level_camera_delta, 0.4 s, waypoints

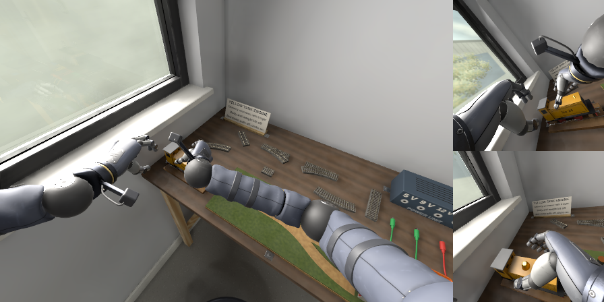R -140 484 460, -63 64 43, 57 0 82, 77, tips 15 -1 125, 21 92 126, 4 91 126, -12 91 122, -27 92 108. L -226 406 367, 14 82 55, -20 57 -80, 43, tips 15 -18 125, 24 -76 125, 6 -75 125, -10 -40 66, -22 -39 60. Base. Camera 609, 0 72 70, 100 0 0

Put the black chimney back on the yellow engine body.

R567460475500510500499t500501500i500501500m500501500r500501500l500502499 L501500500500500500499t500497500i500502500m500502500r500500500l500500500 B500500500
